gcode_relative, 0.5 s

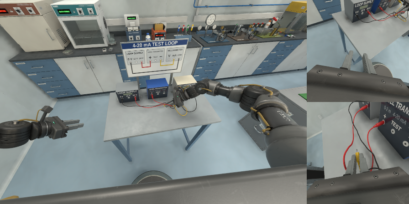R 596 -152 65, 6 76 -65, 99 -13 -6, 11. L 430 362 171, 54 -46 -71, -65 -76 0, 30. Head -5 49. Camera 127 -7 658, 65 -6 -76, -9 -100 0

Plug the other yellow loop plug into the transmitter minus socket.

T1 G91 G1 X12.2 Y-1.5 Z2.0 A0.7 B2.2 C-19.8 S0.0
